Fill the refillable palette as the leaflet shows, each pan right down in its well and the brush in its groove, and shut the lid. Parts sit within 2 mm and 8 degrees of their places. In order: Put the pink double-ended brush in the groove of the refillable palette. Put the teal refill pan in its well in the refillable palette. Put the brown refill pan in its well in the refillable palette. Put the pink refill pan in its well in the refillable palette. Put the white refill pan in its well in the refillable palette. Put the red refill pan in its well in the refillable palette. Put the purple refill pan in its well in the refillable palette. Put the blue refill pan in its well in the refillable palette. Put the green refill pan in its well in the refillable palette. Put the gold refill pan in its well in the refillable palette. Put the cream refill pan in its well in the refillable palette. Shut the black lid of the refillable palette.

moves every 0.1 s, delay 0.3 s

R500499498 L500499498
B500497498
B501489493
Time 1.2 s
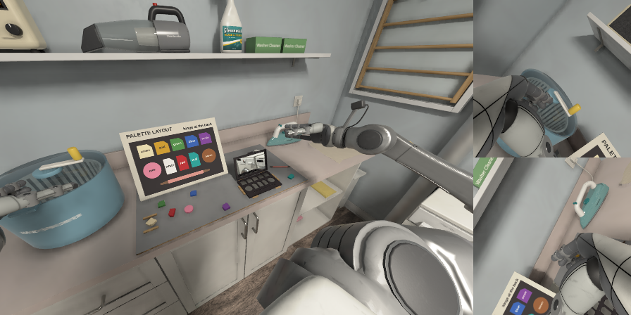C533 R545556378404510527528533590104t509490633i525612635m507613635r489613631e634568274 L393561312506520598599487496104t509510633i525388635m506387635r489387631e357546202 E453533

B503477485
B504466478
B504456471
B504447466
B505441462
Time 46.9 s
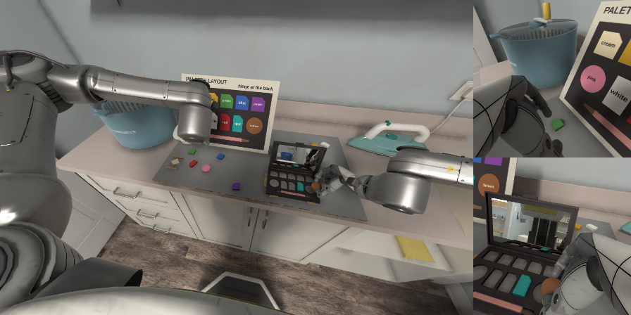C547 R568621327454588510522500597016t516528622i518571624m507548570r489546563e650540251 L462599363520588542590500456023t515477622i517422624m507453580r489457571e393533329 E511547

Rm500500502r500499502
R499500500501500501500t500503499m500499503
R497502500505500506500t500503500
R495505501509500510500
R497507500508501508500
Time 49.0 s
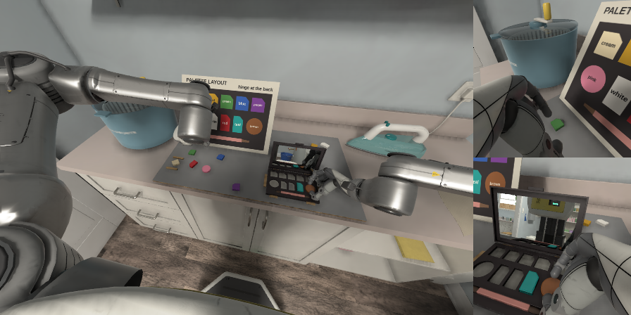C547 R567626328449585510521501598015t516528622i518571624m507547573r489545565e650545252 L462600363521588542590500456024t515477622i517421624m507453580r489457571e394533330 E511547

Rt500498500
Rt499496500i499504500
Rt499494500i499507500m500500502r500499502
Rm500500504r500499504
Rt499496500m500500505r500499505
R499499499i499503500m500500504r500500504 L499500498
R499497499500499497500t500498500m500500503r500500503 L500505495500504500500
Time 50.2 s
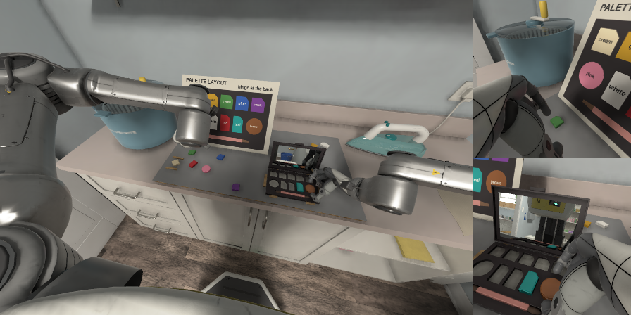C547 R567626328452587509520501598028t515520622i516581624m507547579r489544571e650544253 L462602362523588541587500451028t515480622i516418624m507453580r489457571e392534329 E511547

R537480496500510499500 L501527482499523500500
R545480497500512500500 L500517488500516500500
R549481497500512500500 L500507494500508500500
R548482496500511499500
R544483496499510499500 L500500499
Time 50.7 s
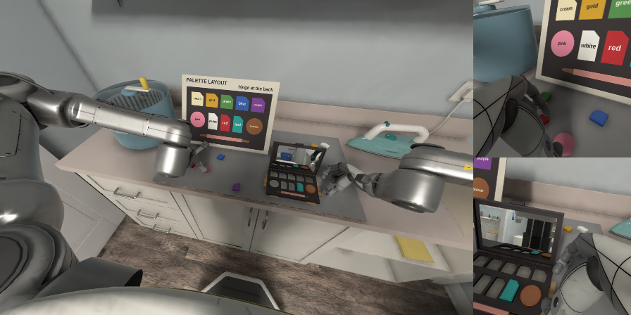C547 R578617327456589514531500595024t515522622i517579624m507547580r489544571e652536244 L463619351537590525556500417028t515480622i516418624m507453580r489457571e381540322 E511547

R537485497499509500500
R527489498500507500500
R517493498500504499500
R507496499
R502498499
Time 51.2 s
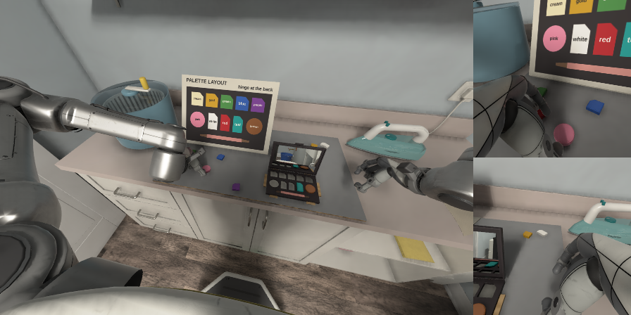C547 R601609326460589522549501587024t515522622i517579624m507547580r489544571e652527227 L463621350538590522550500414028t515480622i516418624m507453580r489457571e379540320 E511547

hold
hold
L501502500
L504505502500501500500
L506509504
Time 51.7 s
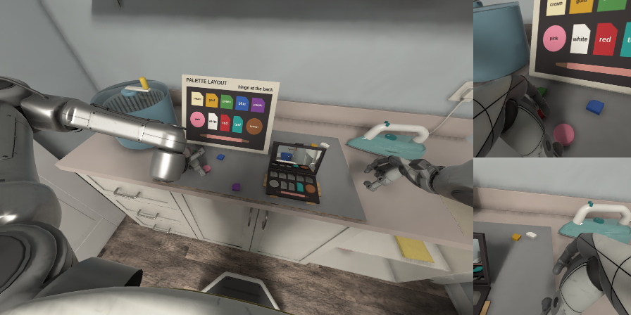C547 R606607326461589523552501586024t515522622i517579624m507547580r489544571e651526224 L463621350538590522550500414028t515480622i516418624m507453580r489457571e379540320 E511547

L507510505
L507510503
L504508502
L502506500
L501504500
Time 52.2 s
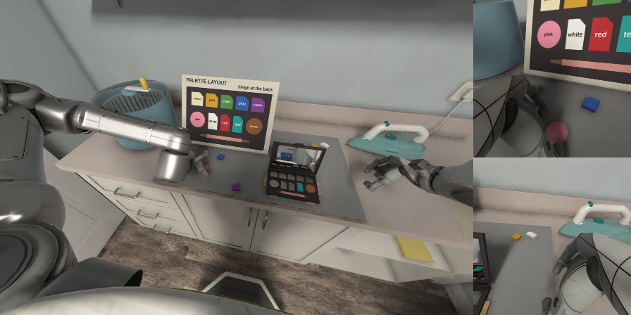C547 R606607326461589523552501586024t515522622i517579624m507547580r489544571e651526224 L466625352538590522550500413028t515480622i516418624m507453580r489457571e382543322 E511547

hold
hold
hold
Lt501496500i501502500
Lt501495500i501504500
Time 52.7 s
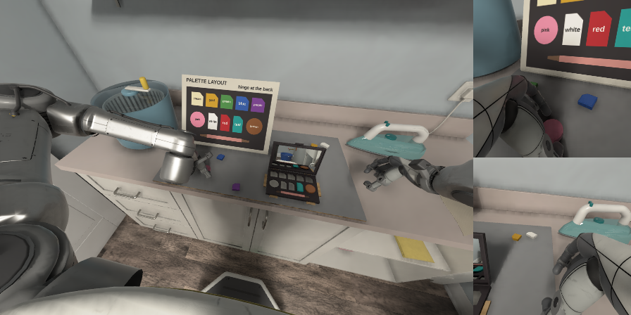C547 R605607326461589523552501586024t515522622i517579624m507547580r489544571e651526224 L468628352538590522550500413028t515480622i516418624m507453580r489457571e383546324 E511547

Lt501495500i501505500
Lt501496500i500505500
Lt501496500i500505500
Lt501496500i501505500
Lt501495500i501505500
Lt501495500i501505500
Lt500499499i500502499
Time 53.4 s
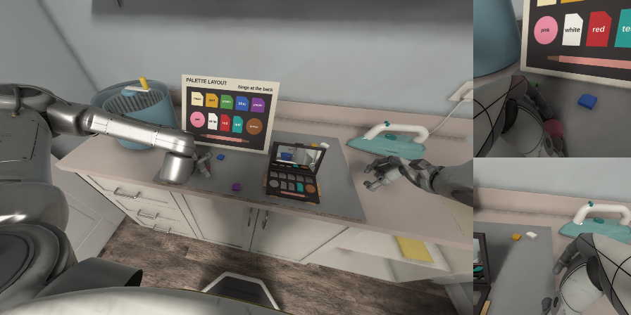C547 R605607326461589523552501586024t515522622i517579624m507547580r489544571e651526224 L468627352538590522550500413018t516474622i517424624m507453580r489457571e383546324 E511547

Lt500496499i500504498m500500497r500499498
L501498499500501500500r500500497
L503496498t500494499i500505499m500500496r500500497
L507492497500502500500t500496499i500503499m500500497r500500497
L513489495500504499500m500500497r500499497
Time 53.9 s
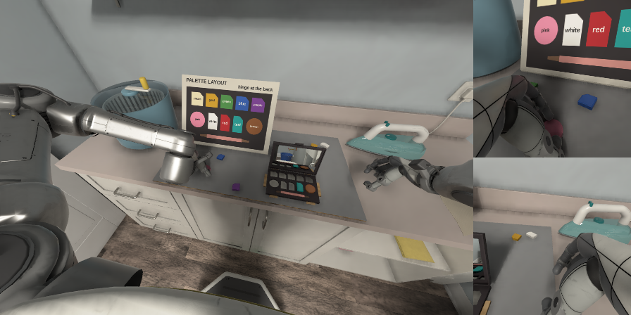C547 R605607326461589523552501586024t515522622i517579624m507547580r489544571e651526224 L468627352538590522550500413015t516471622i518428624m507453579r489456570e383546324 E511547

L520489494500507500500m500499497
L526491492500509500500e518496512
L529491492500510500500
L531491491500511499500
L528492493500511499500
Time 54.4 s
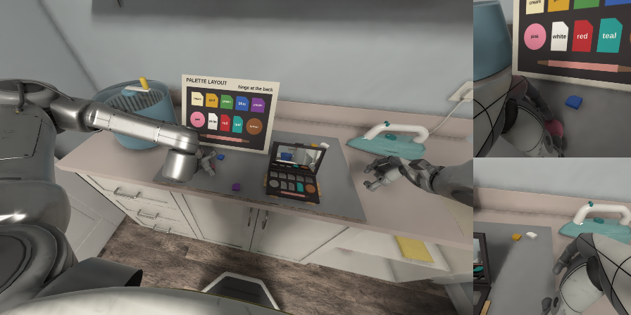C547 R606607326461589523552500586024t515522622i517579624m507547580r489544571e651526224 L474623351540590519543500410015t516471622i517427624m507453574r489456566e386544326 E511547

L521495494500508500500
L513496495500505500500
hold
hold
hold
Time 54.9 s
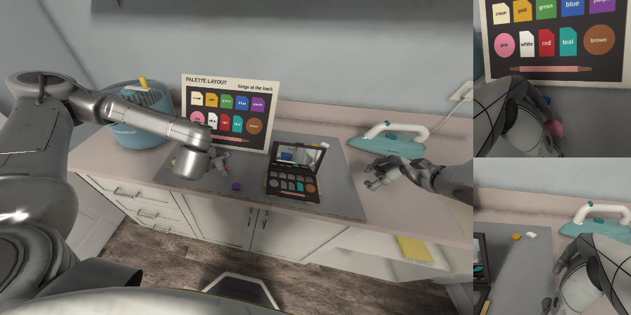C547 R605606326461589523552501586024t515522622i517579624m507547580r489544571e651526223 L488619347542590512528500404015t516471622i517427624m507452573r489456565e395543332 E511547

L505499498500502499500
L513499496500505500500
L525499493500508500500
L536499490500510500500
L547499488500513500500e538503517
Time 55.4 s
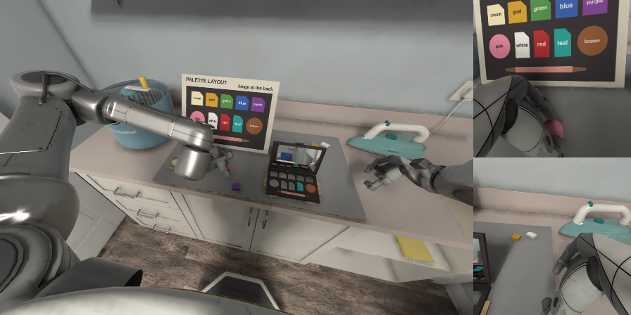C547 R606606326461589523552500586024t515522622i517579624m507547580r489544571e651526223 L491619346543589511525500403015t516471622i517427624m507452573r489456565e396543333 E511547

L553499486500516500500e544501517
L555500485500517499500
L554500485500517499500
L547502487500515499500t500496499i501505499
L539503489501513499500t500495499m500500499r500499499
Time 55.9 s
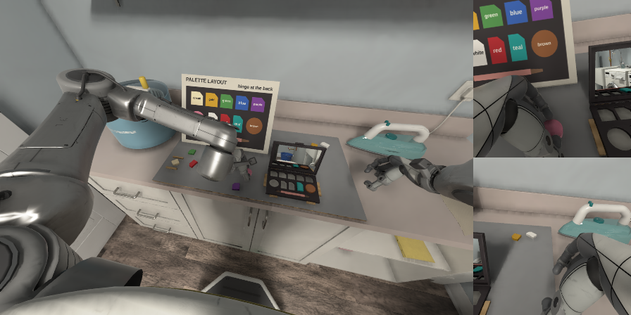C547 R605607326461589523552500586024t515522622i517579624m507547580r489544571e651526224 L515620340544590500500500400015t516471622i517427624m507452573r489456565e416545341 E511547

L527504492501509499500t500495498i501506498m500500498r500499498
L516504494500506499500t500494499
L506502497t500494499m500500498r500499498
Lt500496499i501504498r500500499
L499499500t500496499m500500501
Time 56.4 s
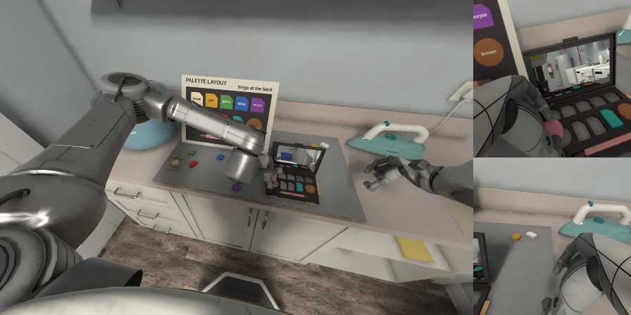C547 R605607326461589523552501586024t515522622i517579624m507547580r489544571e651526224 L533622335543590492481500402015t516471622i518428624m507452572r489455564e429548344 E511547

Lt500496499r500501501
L499500499501500499500t500496499i500504499m500500502r500501502
L500503498504500493500t500496498
L502506498507500488500
L501507498506500490500
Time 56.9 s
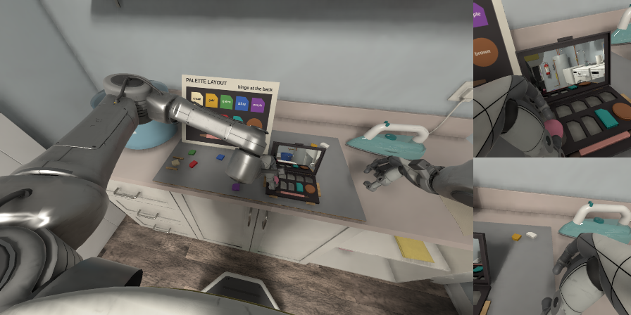C547 R605607326461589523552501586024t515522622i517579624m507547580r489544571e651526224 L534622335544590491479500402015t516471623i518428624m507452572r489455563e431548344 E511547

L499506498
L497504497e501502500
L496502496e501499500
L496500497499500502500e500496501
L498501499496500504500t500496500m500500501
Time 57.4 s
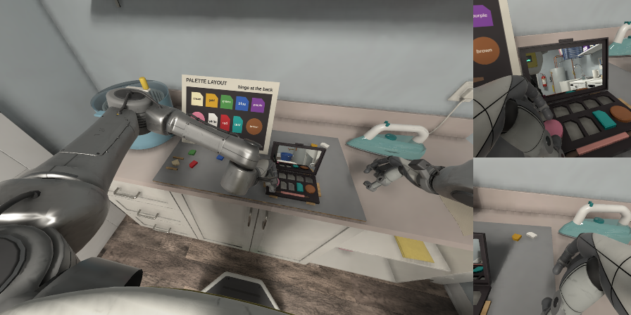C547 R605607326461589523552501586024t515522622i517579624m507547580r489544571e651526224 L535625334554584497480509402015t516471622i517427624m507452573r489456565e428557343 E511547

L500502501494500505500
L501501501494500506500
L500500501496500504500
L500500500
hold
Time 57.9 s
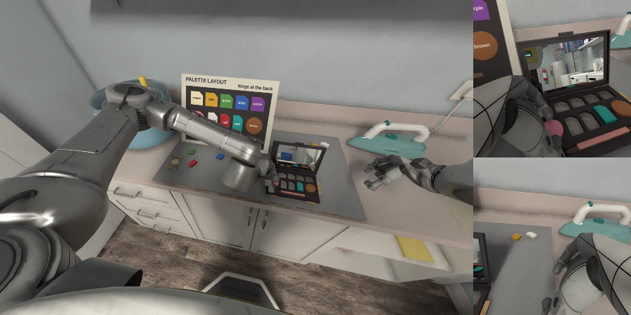C547 R605606326461589523552501586024t515522622i517579624m507547580r489544571e651526223 L535625334549587492480503402015t516471622i517427624m507452573r489456565e429553344 E511547

hold
Rt500502500i500498500 Lt500498499i500502499
Ri500496499m500500499r500500499 Lt500501500i500501500
Rt500501500i500498500m500501500r500500501 Li500499500
Rt500501500i500498500r500500501 Lt500501500
Ri500501500r500500501 Lt500501500i500498500
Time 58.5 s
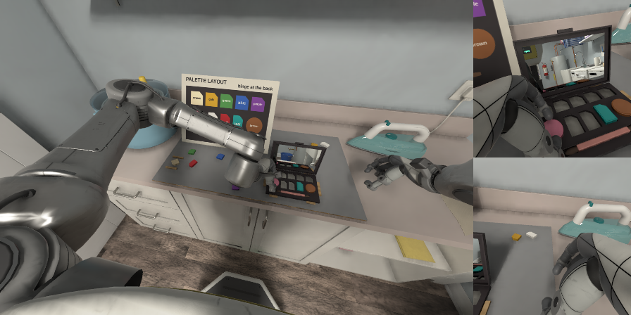C547 R605606326461589523552501586023t515523622i517578624m507547580r489544571e651526223 L535625334547588490480500402015t516472623i518428624m507452573r489456565e430551344 E511547

Lt500502500i500498500
Rm500499500 Lt499506500i499495500
Lt499507500i499495500m500500503r500501503
Lt499507500m500501505r500501505
Lt499505500m500501505r500501505
R499500503501501500500 L499498499501500501500m500500504
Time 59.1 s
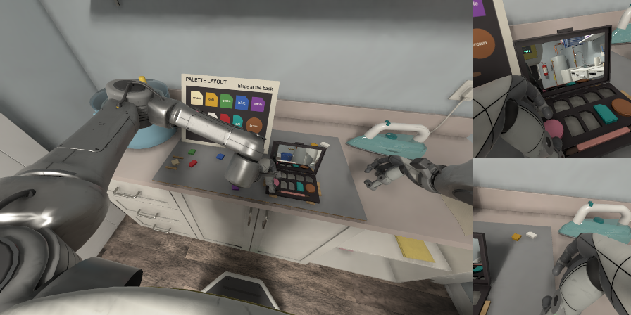C547 R605606326461589523552501586021t515525622i517577623m507547580r489543572e651526223 L535626334547588490480500402021t516475622i517424624m507452574r489456565e430551344 E511547

R499501509501503500500 L499496499501500504500r500500502
R499503519500505500500 L497492500501500504500t500499500
R499506530500508500500e501511537 L492487502501501502500t500497500
R499509542500511500500 L481483505500502500500
R499510551501513500500 L470481508500503500500
